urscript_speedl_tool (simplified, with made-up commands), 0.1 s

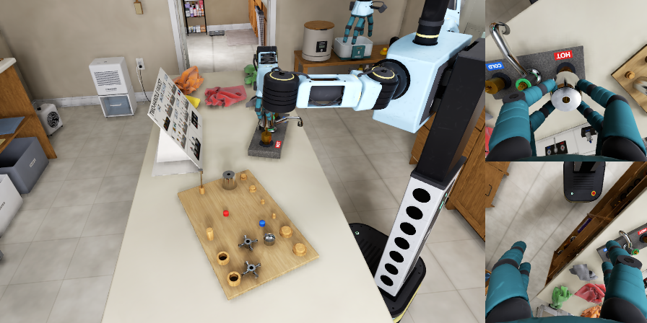R 451 398 1336, 0 100 0, -70 0 -71, 112, tips 19 -66 131, 19 66 131, -19 66 131, -19 -66 131. L 69 598 1082, 0 100 0, -38 0 -92, 30, tips 19 23 130, 19 -23 131, -19 -23 131, -19 23 131. Base. Camera 767, -2 61 80, 100 4 0

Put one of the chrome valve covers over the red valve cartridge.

right: speedl(in_tool([0.000, 0.000, 0.000, 0.00, 0.00, 0.00]), a=5)
right: rq_move(0)
right: set_thumb([0.000, 0.000, 0.000])
right: set_index([0.000, 0.000, 0.000])
right: set_middle([0.000, 0.000, 0.000])
right: set_ring([0.000, 0.000, 0.000])
left: speedl(in_tool([0.000, 0.001, 0.040, 0.00, 0.00, 0.00]), a=5)
left: rq_move(220)
left: set_thumb([0.000, 0.000, 0.000])
left: set_index([0.000, 0.000, 0.000])
left: set_middle([0.000, 0.000, 0.000])
left: set_ring([0.000, 0.000, 0.000])
set_base([0.000, 0.000, 0.00])
